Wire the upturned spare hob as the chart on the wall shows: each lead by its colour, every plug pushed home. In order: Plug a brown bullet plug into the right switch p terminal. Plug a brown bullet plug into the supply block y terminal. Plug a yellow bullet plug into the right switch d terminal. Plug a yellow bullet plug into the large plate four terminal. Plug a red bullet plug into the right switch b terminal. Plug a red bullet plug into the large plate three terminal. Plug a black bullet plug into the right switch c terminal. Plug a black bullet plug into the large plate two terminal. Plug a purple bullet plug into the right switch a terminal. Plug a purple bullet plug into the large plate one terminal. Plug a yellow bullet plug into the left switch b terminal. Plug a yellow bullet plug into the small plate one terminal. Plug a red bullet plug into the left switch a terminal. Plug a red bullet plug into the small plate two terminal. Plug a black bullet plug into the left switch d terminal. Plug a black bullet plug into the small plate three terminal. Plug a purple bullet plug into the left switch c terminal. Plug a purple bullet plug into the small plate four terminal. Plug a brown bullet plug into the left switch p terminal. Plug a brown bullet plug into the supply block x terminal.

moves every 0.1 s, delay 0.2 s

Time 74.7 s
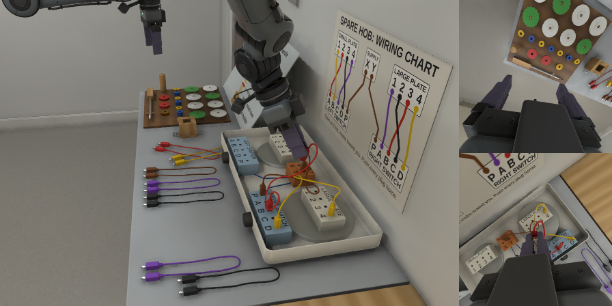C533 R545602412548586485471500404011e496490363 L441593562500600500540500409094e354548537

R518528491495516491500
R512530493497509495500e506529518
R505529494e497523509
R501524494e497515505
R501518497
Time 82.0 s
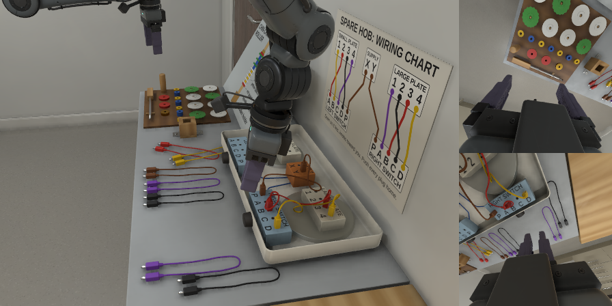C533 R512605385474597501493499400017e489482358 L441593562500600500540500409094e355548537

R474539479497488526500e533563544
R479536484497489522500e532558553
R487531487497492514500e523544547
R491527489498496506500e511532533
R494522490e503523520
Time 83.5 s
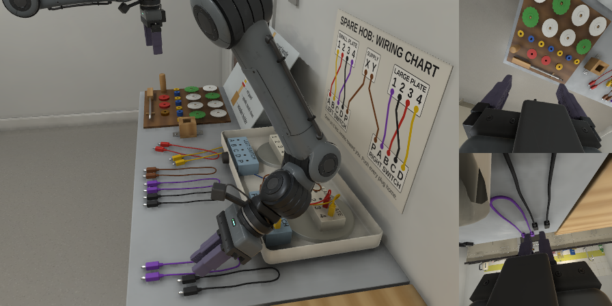C533 R489636366428568485520500402017e505525390 L441593562500600500541500409094e355548537

R496508500
R498504500
hold
hold
R500501500500500500483
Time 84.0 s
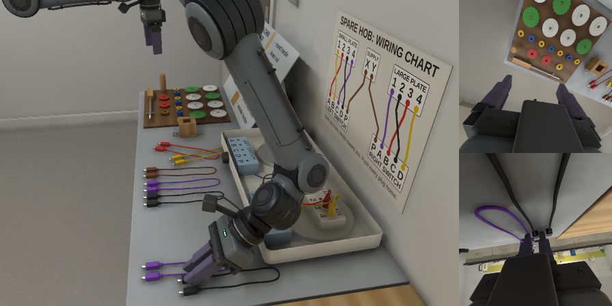C533 R486641365428568486520500402017e503529392 L441593562500600500540500409094e355548537

hold
hold
hold
hold
hold
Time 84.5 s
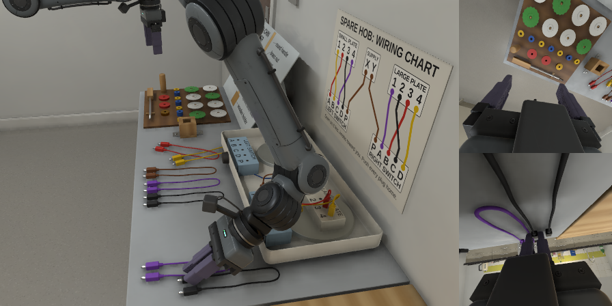C533 R486641365428568486520500402011e503530393 L441593562500600500540500409094e355548537

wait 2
R500493499500500496500
R502485499501500490500
R506481498503500484500
R507481502505500480500
R508481504505500478500
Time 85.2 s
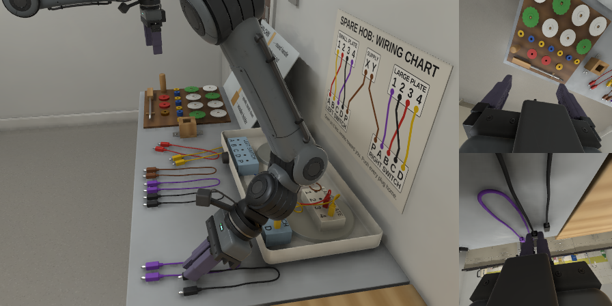C533 R487637365436575486521499402011e502521382 L441593562500600500540500409094e355548537

R510481505505500477500
R513483509506501476500
R516485513506501476500
R518489515505500476500
R520493517505500476500
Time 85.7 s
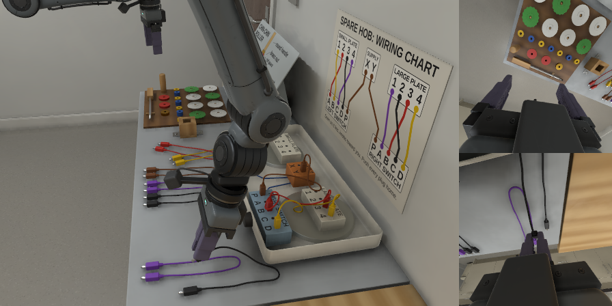C533 R493627368473596494520499402011e490492360 L441593562500600500540500409094e355548537

R521495518506500476500
R521496518506500476500
R520497517505500476500
R521497518505500475500
R521497518505499475500
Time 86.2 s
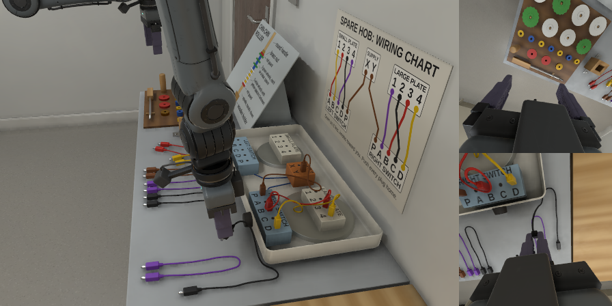C533 R504623378518598504520500402011e485481356 L441593562500600500540500409094e355548537

R521497518504499475500
R521497517504500476500
R520498518505500478500
R521501518503500484500
R522506517
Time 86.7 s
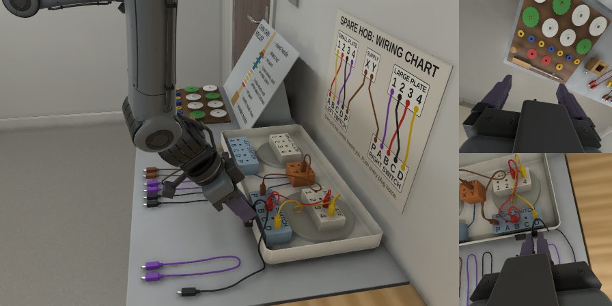C533 R516621388559580512519500402011e485491358 L441593562500600500540500409094e355548537

R521509513
R517508507
R509506503
hold
hold
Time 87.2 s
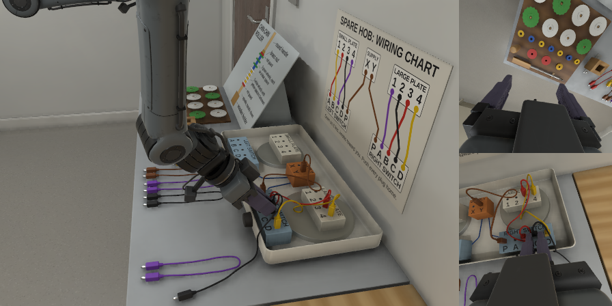C533 R527624395567573513519500402011e486501361 L441593562500600500540500409094e354548537

hold
hold
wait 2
R501501500
R501503500
R500504500
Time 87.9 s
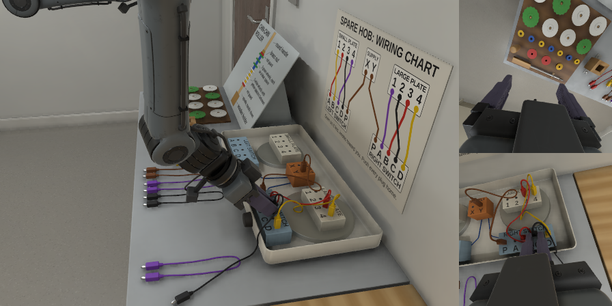C533 R527624395566574513520500402011e486502361 L441593562500600500540500409094e355548537

R500505500
R500505501
R500505500
R500506500
R500507500
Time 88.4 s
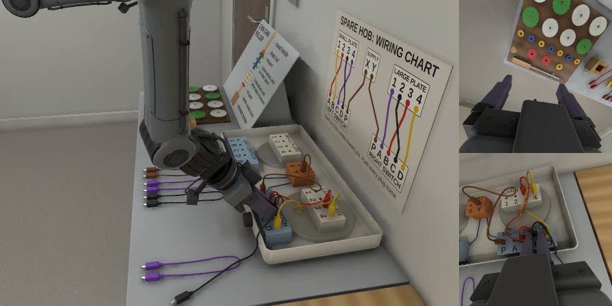C533 R527626395566574513520500402011e486504362 L441593562500600500540500409094e355548537

R501508500
R501509500
R501508500
hold
hold
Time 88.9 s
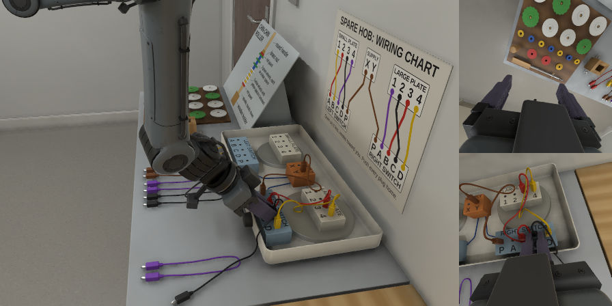C533 R527628395567573513520500402011e486506363 L441593562500600500540500409094e355548537

R501504500
R501502500499500501510
R501502500499500501506
R501502500500500501500
hold
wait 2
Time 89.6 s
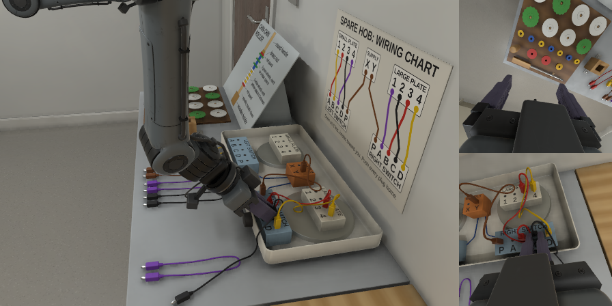C533 R527628395567573513520500402018e486506362 L441593562500600500540500409094e355548537

hold
hold
R493491498
R486482496499499502500
R479481491497497511500
R475483486495495521500
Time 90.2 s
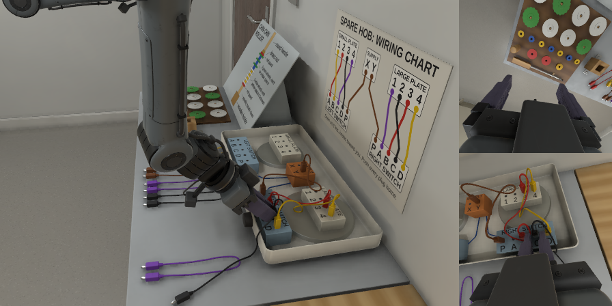C533 R525626394566574513520500402017e486504362 L441593562500600500540500409094e355548537

R472485480494494527500
R470490475493493530500
R470494471491493531500
R471495468490493531500
R472496467489493531500
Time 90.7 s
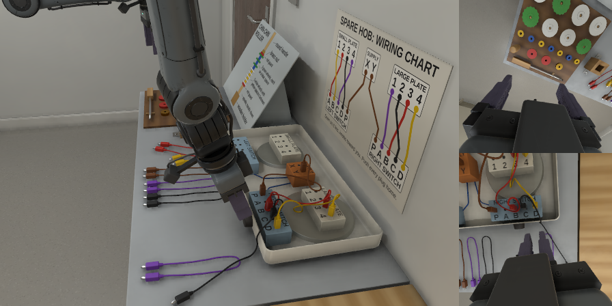C533 R511618384528596508530499405017e484480356 L441593562500600500540500409094e355548537

R473497466488493531500
R473502466487493530500
R475507468487493529500
R478516474486493529500
R484524480485494528500
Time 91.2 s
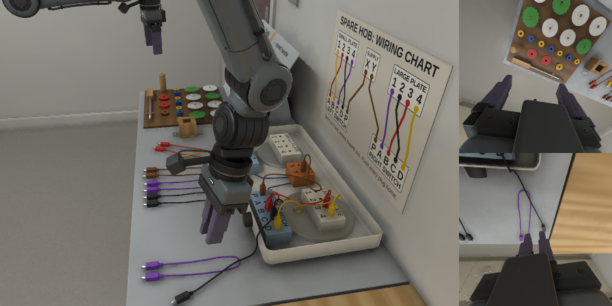C533 R495617366473595487543500410017e487482357 L441593562500600500540500409094e355548537

R489528490486494525500e528571545
R494526496488495520500
R499522499493497511500
R499517500
R500510499
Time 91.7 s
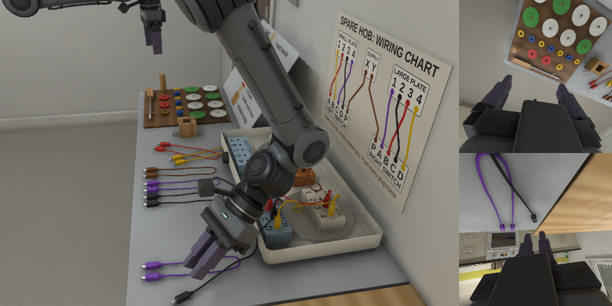C533 R489630358439570463552501415017e499515376 L441593562500600500540500409094e354548537

hold
hold
hold
R496505496499499500500
R491510494499498500500
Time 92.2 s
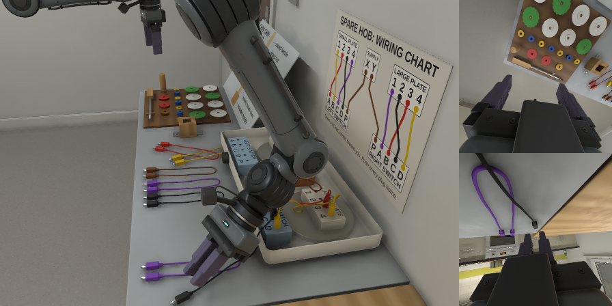C533 R489634358438568462553500415017e500521381 L441593562500600500540500409094e354548537

R489513494
R493513495500499500500
R495511497
R497508498
R499504499
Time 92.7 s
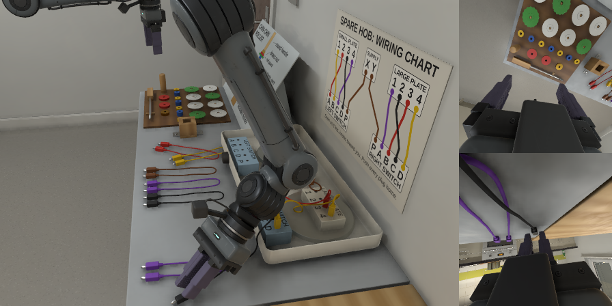C533 R485639355438568460555500416017e499525383 L441593562500600500540500409094e354548537

R500501499
hold
R500500500500500500483
hold
hold
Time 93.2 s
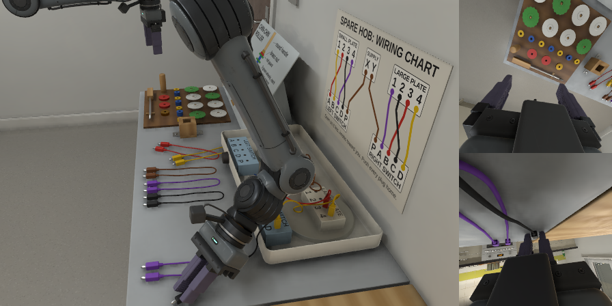C533 R484641355439568460555500416017e498527385 L441593562500600500540500409094e355548537

hold
hold
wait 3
R499487502500501500500
R499474504500502500500
R499461504500505500500
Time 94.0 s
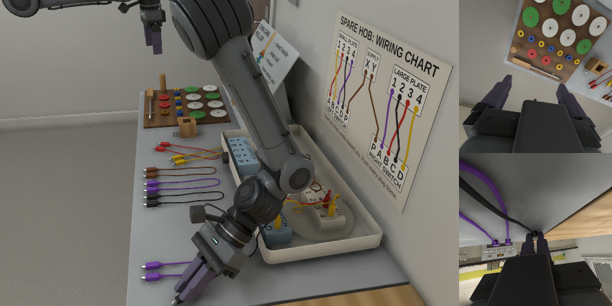C533 R484640355438568460554500416011e498527385 L441593562500600500540500409094e354548537

R498454508501509499500
R501452511504511493500
R505454515507511486500
R512459524509511481500
R520465535509512479500
